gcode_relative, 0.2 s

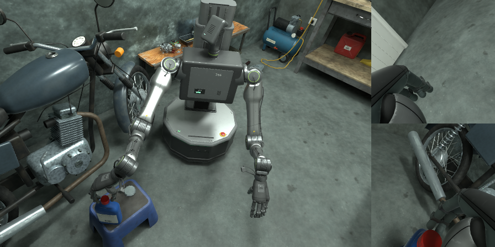R 832 -492 445, 11 1 -99, 6 -100 0, 46, tips 18 24 147, 28 88 149, 7 88 148, -12 50 69, -26 48 63. L 728 266 300, 0 0 -100, -100 0 0, 114, tips 18 13 147, 25 -124 148, 5 -124 149, -15 -125 145, -33 -123 122. Camera 1373 -192 1527, -71 4 -70, -3 100 9

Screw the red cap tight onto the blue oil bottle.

T1 G91 G1 X-0.1 Y0.1 Z0.4 A0.3 B-0.2 C19.1 S46.4
T1 M100 (thumb) -0.2 1.1 1.0
T1 M100 (index) 0.0 -1.1 -0.1
T1 M100 (middle) 0.0 -0.9 0.0
T1 M100 (ring) 0.1 -2.1 4.6
T1 M100 (little) -0.9 -0.3 -1.4
T2 G91 G1 X0.0 Y0.1 Z0.0
